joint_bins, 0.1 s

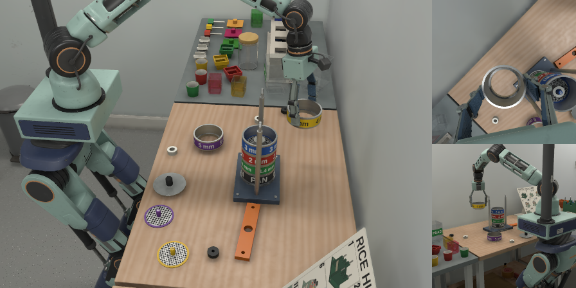R joints -33 54 -48 73 38 59 13, 674 51 193, 16 -8 -98, -48 -88 -1, 95. Torso joints 355. Base. Camera 568 -1011 934, -11 76 -64, 99 12 -2

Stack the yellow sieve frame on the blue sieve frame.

126 120 124 141 126 126 130 158 128 128 128 128
